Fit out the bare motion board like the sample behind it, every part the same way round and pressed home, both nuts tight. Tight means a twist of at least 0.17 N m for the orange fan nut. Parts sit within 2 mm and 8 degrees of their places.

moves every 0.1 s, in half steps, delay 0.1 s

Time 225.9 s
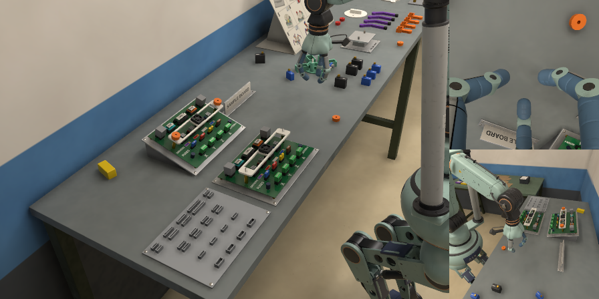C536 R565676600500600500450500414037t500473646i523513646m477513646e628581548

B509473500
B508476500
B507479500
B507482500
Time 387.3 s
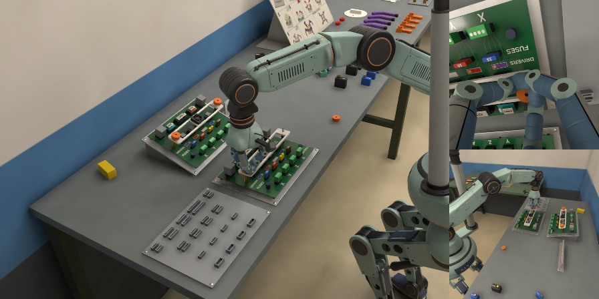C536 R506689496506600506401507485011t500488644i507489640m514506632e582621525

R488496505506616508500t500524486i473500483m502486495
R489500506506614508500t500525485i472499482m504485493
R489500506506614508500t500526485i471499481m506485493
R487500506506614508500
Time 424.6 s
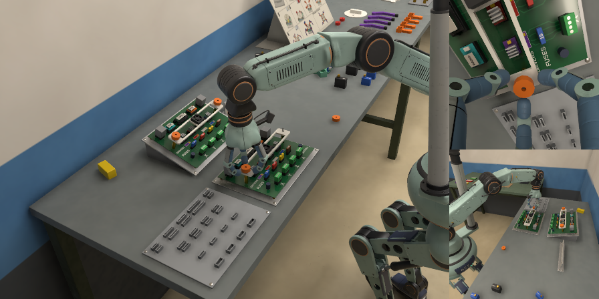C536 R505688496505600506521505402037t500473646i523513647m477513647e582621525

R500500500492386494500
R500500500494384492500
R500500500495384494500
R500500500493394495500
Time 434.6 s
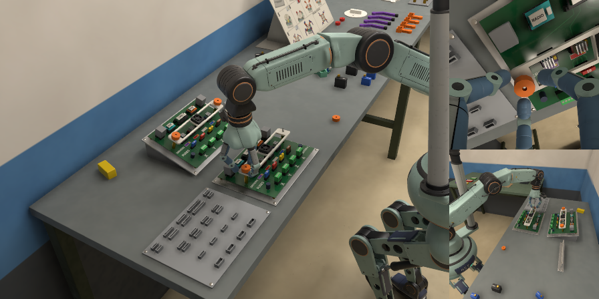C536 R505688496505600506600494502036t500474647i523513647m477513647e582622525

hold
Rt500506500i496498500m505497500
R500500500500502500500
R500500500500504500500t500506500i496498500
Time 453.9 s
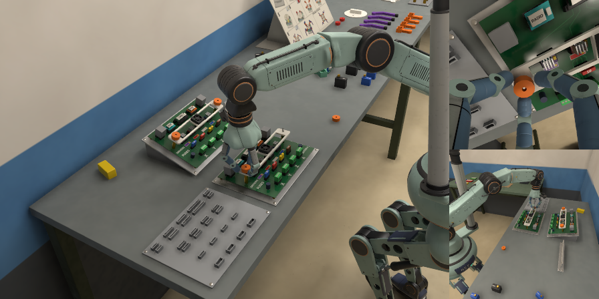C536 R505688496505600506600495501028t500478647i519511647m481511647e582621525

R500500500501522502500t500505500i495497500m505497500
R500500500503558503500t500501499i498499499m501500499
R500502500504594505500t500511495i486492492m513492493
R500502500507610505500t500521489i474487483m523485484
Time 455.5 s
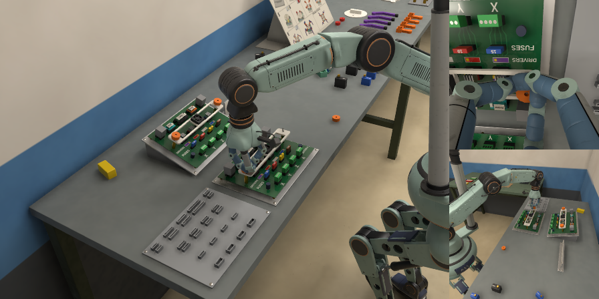C536 R506689497506600507407508465012t500488644i507489639m515508632e582621525

R488496502506616508500t500523487i475500484
R488496505506614508500t500524486i473500483m501486495
R488500502506614508500t500525485i472499483m504486494
R488500502506614508500t500526485i471499482m506486493
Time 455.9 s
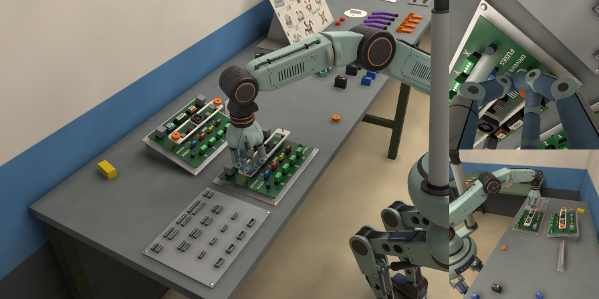C536 R506688496506600506412502548009t500489645i508489640m512504634e582621525

R487502506506614508500t500525485i470499481m507486492
R484502506506614508500
R482502507506616508500t500524484i470501481
R486504511508616506500
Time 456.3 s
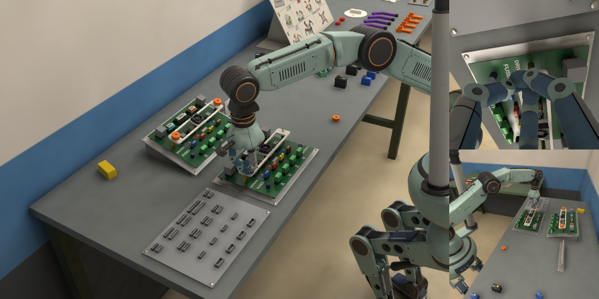C536 R506688495506600506479496598008t500492646i509486641m512502635e582621525

R489502515509614508500
R487502516509616508500
R490504519508608506500
R492502522505568503500
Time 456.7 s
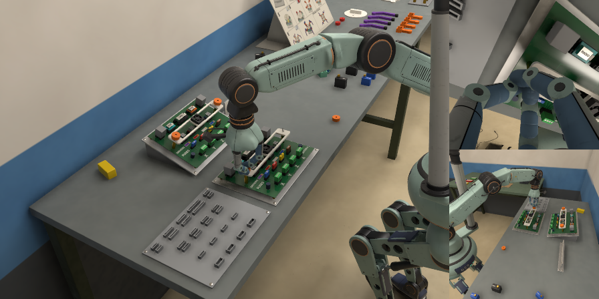C536 R506688494506600505551492586008t500493645i509486641m512501635e582622524

R493500526504526502500
hold
hold
Rt500518487i470502480m506491492
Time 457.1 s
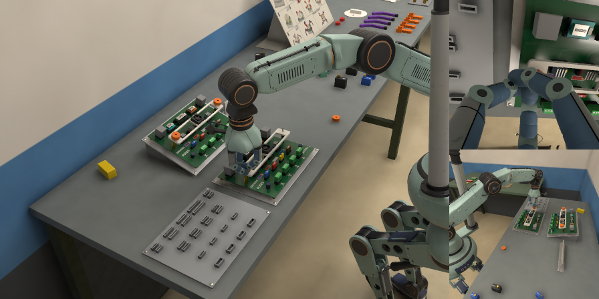C536 R505688493505600505581493558006t500497644i509484641m512500634e582622524

Rt500510492i477506487m497495499
Rt500493499i495516499m480505508
Rt500480502i511525504m467513512
R496500529t500476503i513526505m466514513
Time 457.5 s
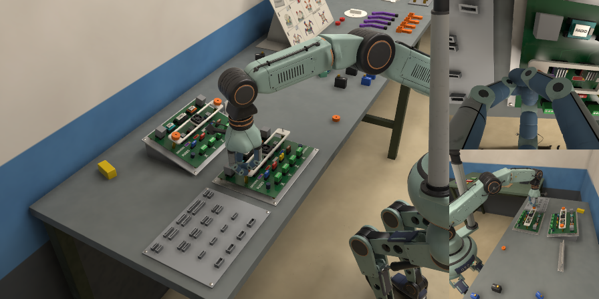C536 R505688493505600505581493558006t500496644i510485642m511500634e582622524

Rt500479503i514527507m465516513
Rt500465505i494512500m495504503
Rt500465503i484497492m504501500
Rt500474502i482492491m506500499
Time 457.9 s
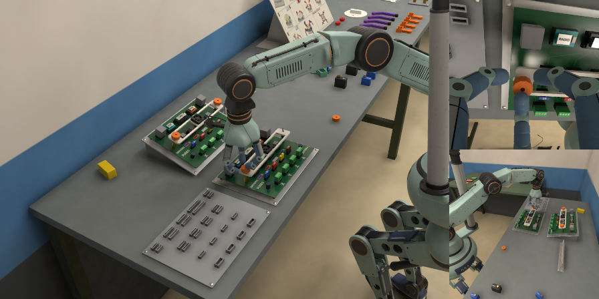C536 R504687497505600506582493557029t500467648i520509645m489503639e582621526

Ri481490493m511496499
Rt500494499i486493498m506499503
Rt500490498i492496501m500502506
Rt500492498m501503503
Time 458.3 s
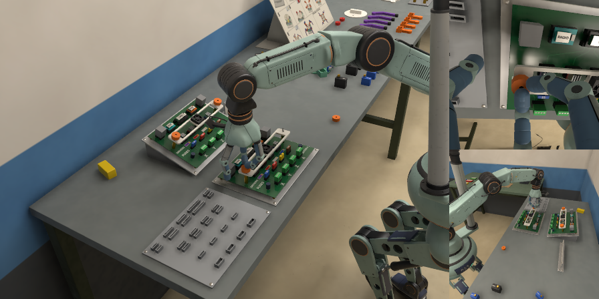C536 R505687497505600506582492557035t500440650i510505643m494500640e582621525

Rt500496499i492496497m502502501
Rt500501500i490495496m503501500
Rt500503500i489494495m504500499
Rt500503501
Rt500503501i487493494m505500498
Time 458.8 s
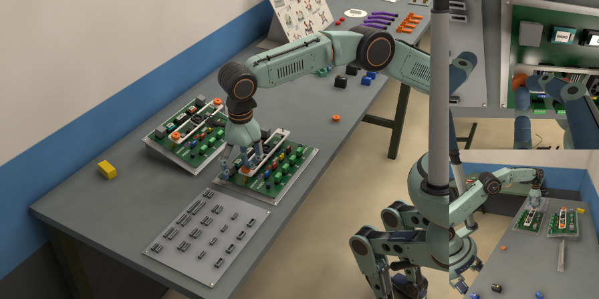C536 R505686497505600507582492557038t500435649i510505645m495500642e582621525

Rt500503501i486493493m507499498
Rt500504500i485492492m508499497
Rt500504500i484492491m509498496
Rt500504500i483492490m509498495
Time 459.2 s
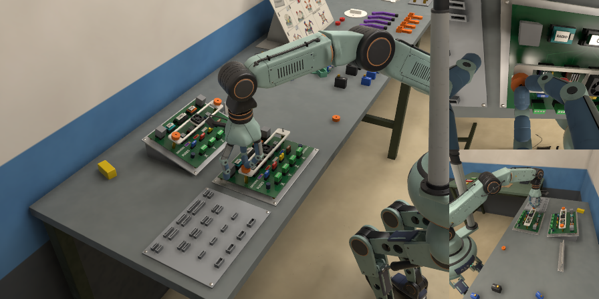C536 R505686497505600507582492557035t500439649i510504645m495500642e582621525

Rt500504500i482491489m510497494
Rt500504500m508498495
Rt500504500i483490490m507499496
Rt500503500i482489489m506500497
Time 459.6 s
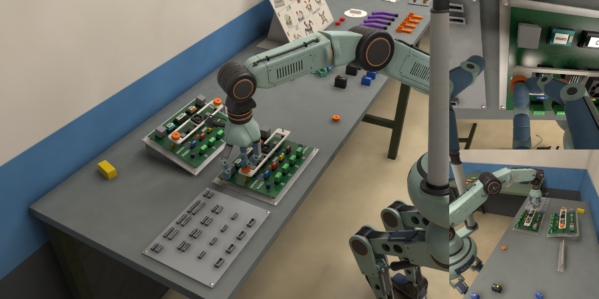C536 R504687498505600507582492557031t500444649i508505644m501495637e582621525

Rt500503500i481489488m505501498
Rt500503500i481488487m504502498
Rt500504500i480488486m504502498
Rt500504500m504502498
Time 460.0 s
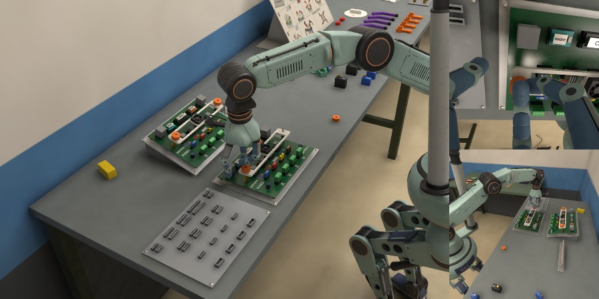C536 R504687498505600507582492557030t500447649i506504643m506493634e582621525

Rt500504500i479487485m504501499
Rt500504500i479487484
Ri478487483m502501500
Rt500503500i478487482m502501499
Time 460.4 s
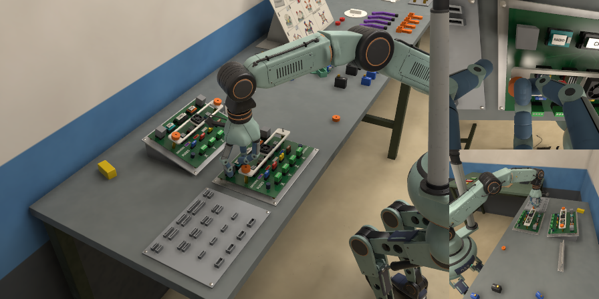C536 R504687498505600507582492557028t500452649i505504643m510493632e582621526

Rt500503500i477486482m502500499
Rt500488500i517509504m467520515
Rt500520497i523512504
Ri525514504
Ri522512504m481512508
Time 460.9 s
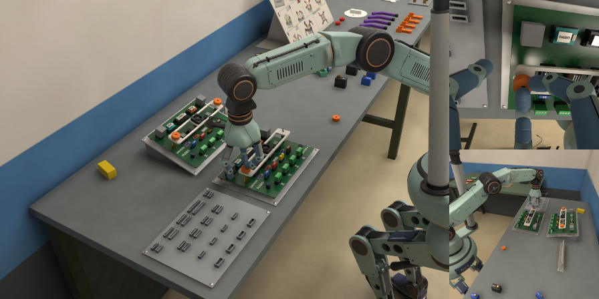C536 R505687496505600507582492557029t500460649i518510645m494503639e582621525

Ri505503501m479512509
Ri496498500m477514510
Ri492496499m475516510
Rm474516510
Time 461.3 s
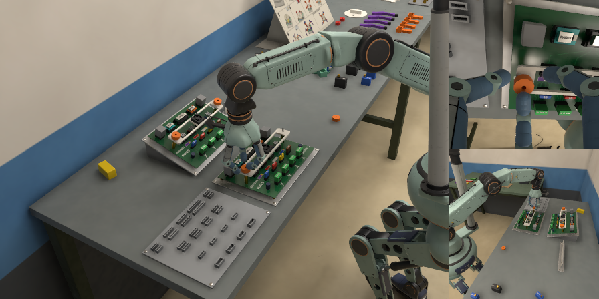C536 R504687497505600506582493557030t500474647i527516647m489506640e582621525

Ri497498500m473517510
Rm472517510
Rm494503502
Rm510493497
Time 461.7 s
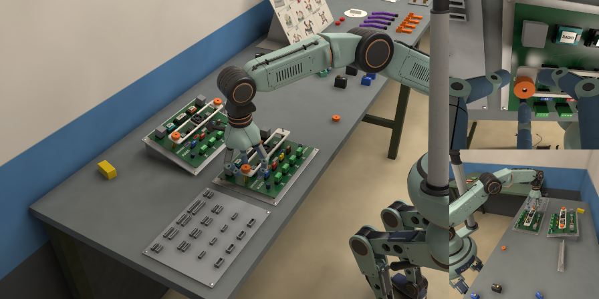C536 R505689496506600506582492557048t500474646i523513647m462522650e582622525

Rm515491496
hold
hold
hold
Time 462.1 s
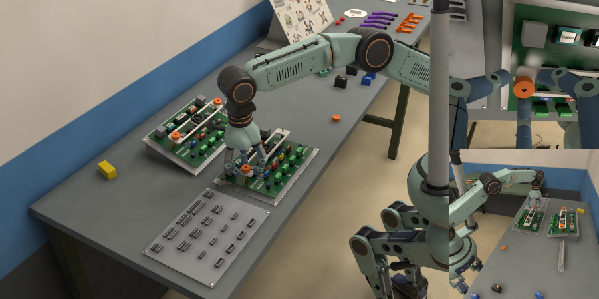C536 R505688496505600506581492558037t500474646i523513647m476514647e582622525

R500500500499498498500
R500500500499494498500
R500500500500484500500
R500500500496446498500
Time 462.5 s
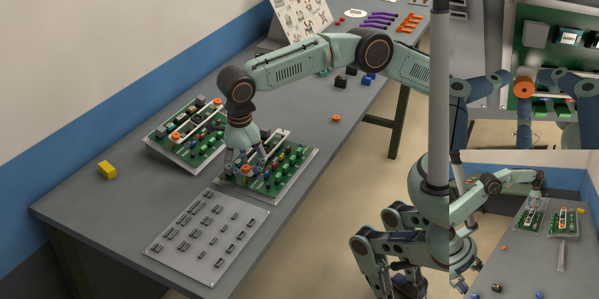C536 R505688497506600506579492560037t500474646i523513647m477514647e582622525

R500500500493408495500
R500500500495390494500
R500500500495386494500
R500500500492386494500
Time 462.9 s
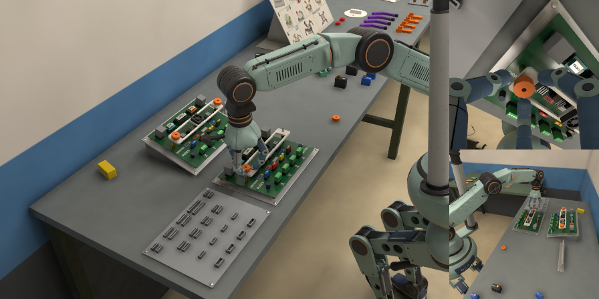C536 R505688496506600506522492597037t500474646i523513647m477514647e582622525

R500500500492386494500
R500500500493386495500
R500500500493386495500
R500500500495386494500
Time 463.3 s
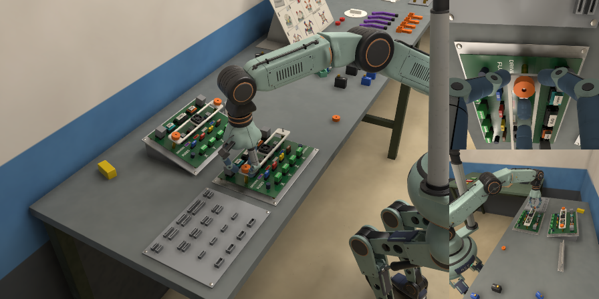C536 R505688496505600506440498580037t500474646i523513647m477514647e582621525

R500500500495386494500
R500500500494386492500
R500500500494386492500
R500500500492386494500
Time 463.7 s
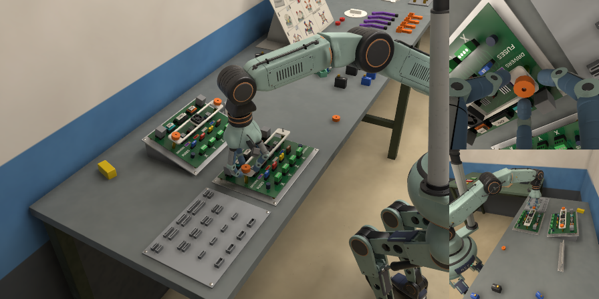C536 R505688496506600506400505507037t500474646i523513647m477514647e582621525

R500500500492384494500
R500500500493384495500
R500500500495386494500
R500498500495386494500
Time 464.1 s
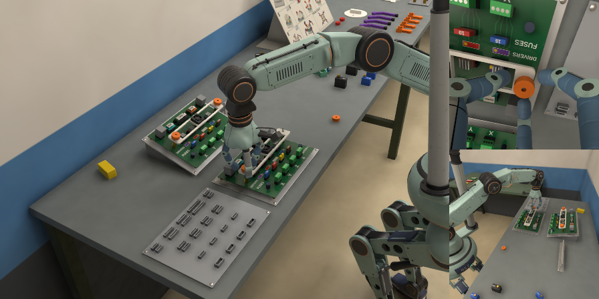C536 R505688496505600506431508428037t500474646i523513647m477514647e582621525

R499500498493386495500
R500500500493386495500
R500500500495386494500
R500500500494386492500
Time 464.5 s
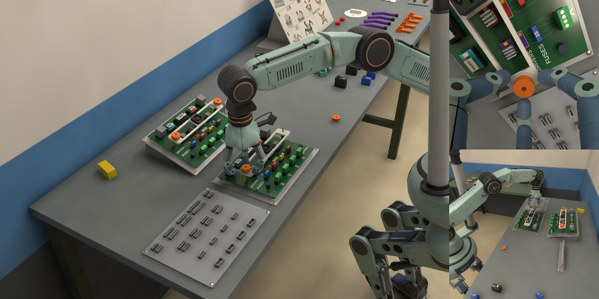C536 R505688496505600506510505401037t500474646i523513647m477514647e582621525

R500500500494386492500
R500500500493386495500
R500500500493384495500
R500500500493384495500
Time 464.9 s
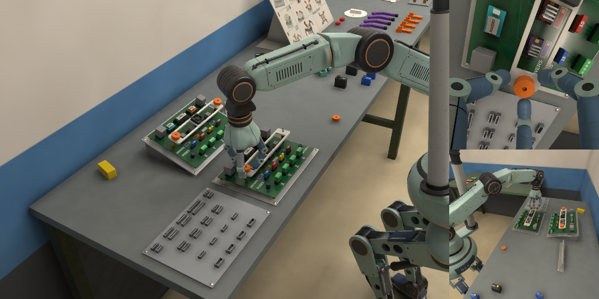C536 R505688496506600506576500435037t500474646i523513647m477514647e582622525

R500500500495394494500
R500498500497434497500
R500500500499476498500
R500500500
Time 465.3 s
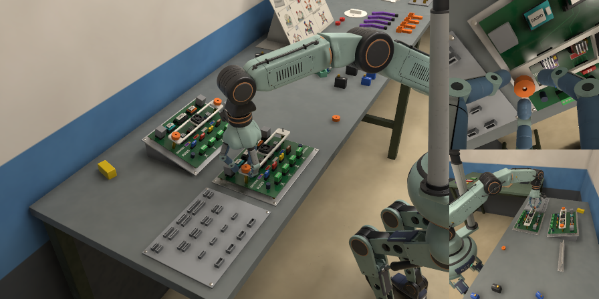C536 R505688496505600506600495502037t500474646i523513647m477514647e582622525

hold
Rt500505500i495497500m504497500
hold
R500502500500502500500t500505500i495497500m504497500
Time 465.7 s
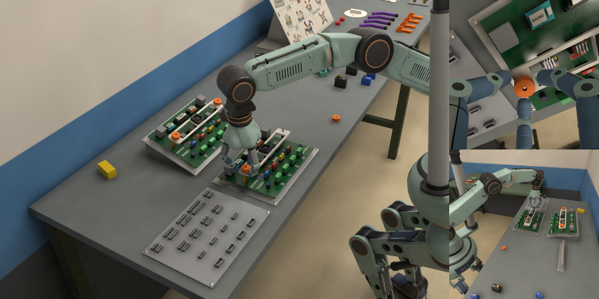C536 R505688496506600506600494502032t500476647i521512647m478512647e582622525

Rt500505500i495497500m505498500
R500500500500504500500t500505500i495497500m505498500
R500500500501510502500t500505500i495497500m505498500
R500500500501522502500t500499500i500500499m505497500
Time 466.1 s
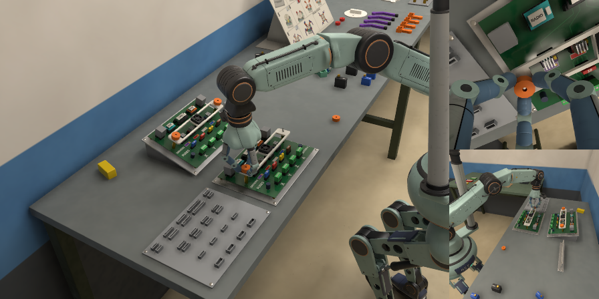C536 R505688496506600506600494499022t500482647i517509648m483510647e582622525

R500500500503558503500t500506498i492495496m507495497
R500500500504594505500t500516492i479489487m518488488
R500500500507610505500t500521489i473487483m522485484
R500500500508614506500i472491484m520483485
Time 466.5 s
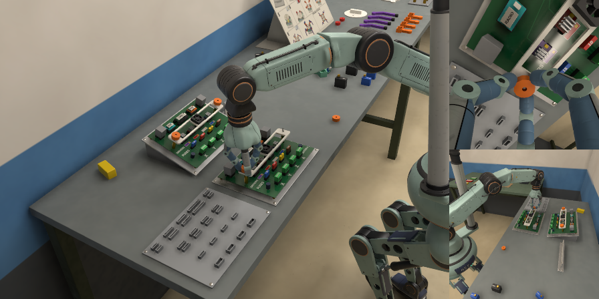C536 R505688496506600506586498450019t500483647i518505647m487512646e582622525

R500498500508612506500i472494485m517481486
R503498500505614506500t500521489i468495482m516476485
R500498497505614506500t500522487i467498481m517471481
R497498497505616506500t500525485i465500479m517466478
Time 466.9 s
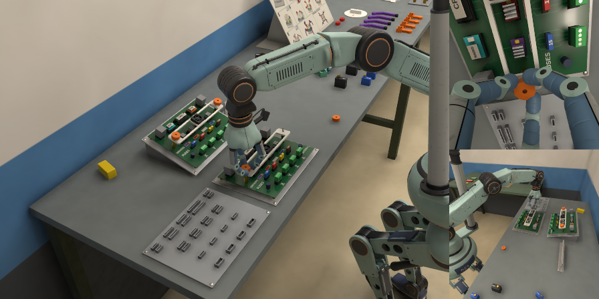C536 R505689497506600506519505402016t500485646i514496644m494518644e582621525

R495496497506614508500t501524485i468505483m515463478
R495494497506616508500t500523486i472498482m516473482
R490492498506616508500i477501484
R490492498505616506500m508475487
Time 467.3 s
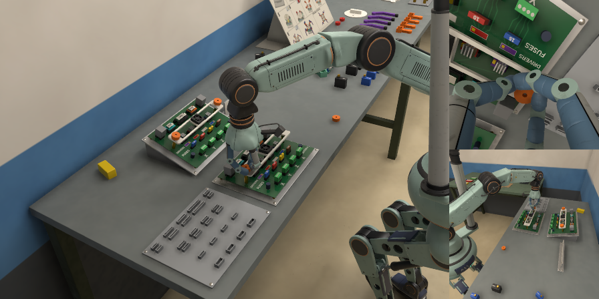C536 R506689497506600507447509416014t500486645i507490640m505517639e582621526

R492490496505614509500t500524486i475501484m506474488
R490492498505614509500m499482496
R489492499505614509500
R488496502506616508500t500523486i474501484m500486496
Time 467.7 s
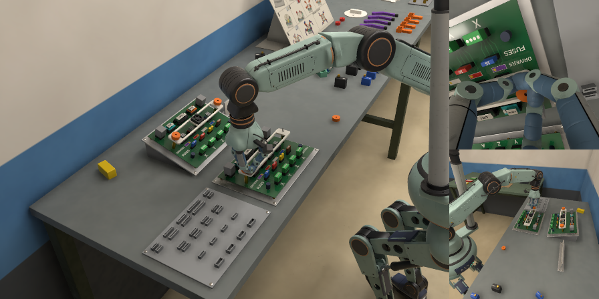C536 R506689496506600506400506497010t500489644i507489640m514505632e582621525

R488498505506614508500t500524486i473500483m501486495
R488500502506614508500t500526485i472500482m504487494
R488500502506616508500i471499481m506486493
R488502505506616508500t500500502i496514506m484500513
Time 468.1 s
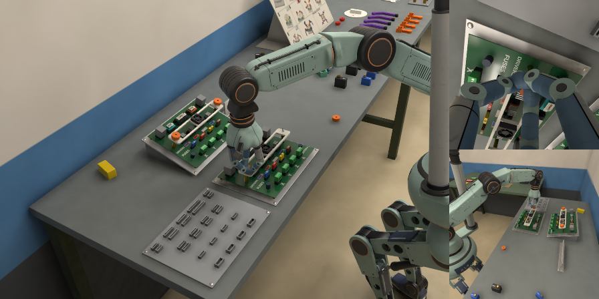C536 R506688496506600506432499574008t500491645i508488641m511503634e582621525

R484502506506614508500t500499501
R485504507506614508500m486500511
R494510508508614506500t500513494i484509495m497498502
R496514508508616504500t500524486i472500482m510494491
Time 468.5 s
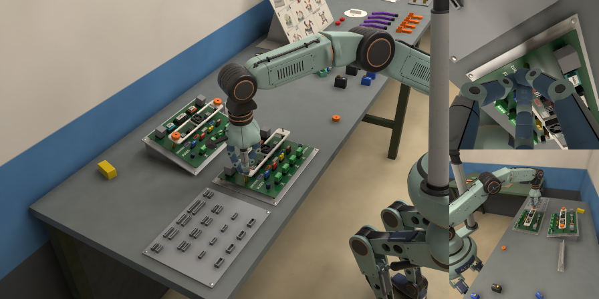C536 R505687495505600505511494599006t500486648i511490645m503498640e582621525

R496514511508616504500t500530481i466497474m518490483
R497512513508608504500i467497476
R499512514505566503500
R498510517503524500500
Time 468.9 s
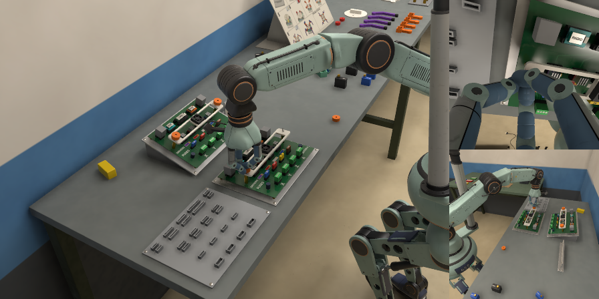C536 R505687494505600505579493561005t500491646i509487642m507500637e582622524

Ri468499478m513488487
hold
Rt500524484i469498478m512489488
Rt500515490i476502486m503495495
Rt500497497i495513498m484506505
Rt500484501i511522504m471514510
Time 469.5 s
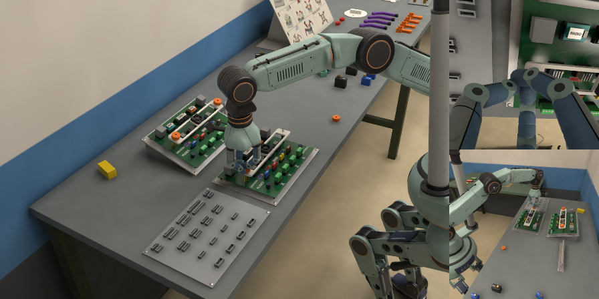C536 R504688494505600505582493557006t500491646i510487642m508500637e582622525

R501506517t500482501i515524505m471514510
Rt500485502i514523507m469515511
Rt500494500i512517504m472516509
Rt500499500i503508501m471517509
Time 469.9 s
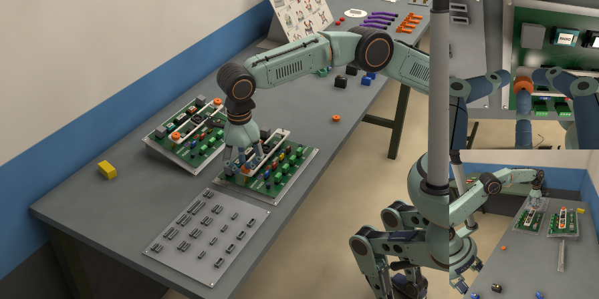C536 R504687497505600505582493557024t500473646i522509646m492504639e582622526

Rt500501500i500503500m470517510
Ri498500500m471517509
Rt500501500m477514507
Ri499499500m505497500
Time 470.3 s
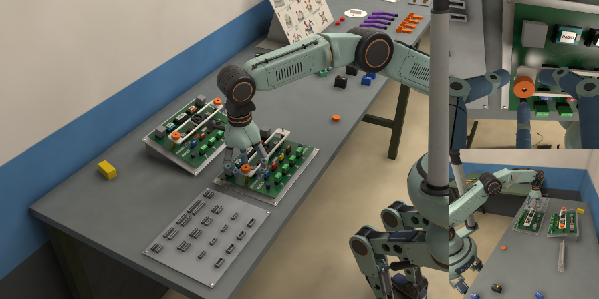C536 R505689496506600506582492557048t500473646i523514647m463521649e582622525

Rm515492498
Rm515491498
Rm509495498
hold
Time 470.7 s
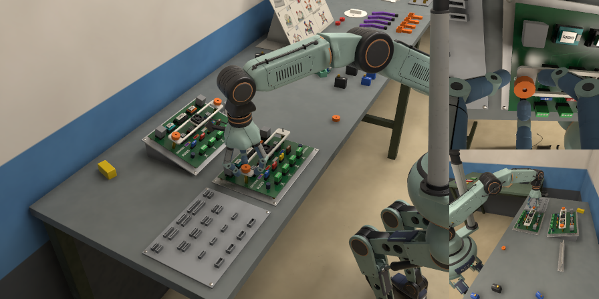C536 R505688496506600506582492557039t500474646i523513647m474514648e582622525

hold
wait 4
R500500500500498500500
R500500500500494500500
R500500500500484500500
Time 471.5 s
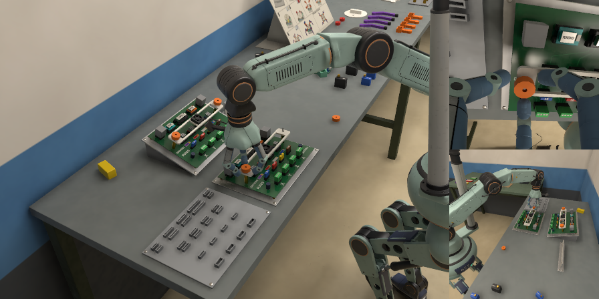C536 R505688496506600506581492558037t500474646i523513647m477513647e582622525

R500500500497448497500
R500500500495408494500
R500500500493388495500
R500500500493384495500
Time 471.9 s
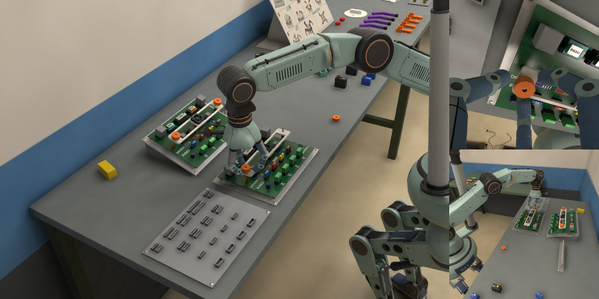C536 R505688496506600506553492584037t500474646i523513647m477513647e582622525

R500500500494384492500
R500500500494386492500
R500500500492386494500
R501500502493384495500
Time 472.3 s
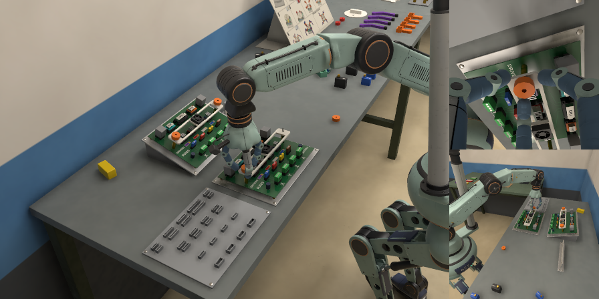C536 R505688496506600506480495598037t500474646i523513647m477513647e582622525

R500500500493384495500
R499500498494386492500
R500500500494386492500
R500500500493386495500
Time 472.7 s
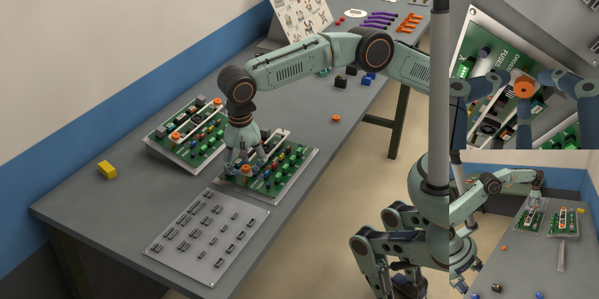C536 R505688496506600506408503538037t500474646i523513647m477513647e582622525

R501498502493384495500
R500500500495384494500
R500502500494386492500
R500500500494386492500
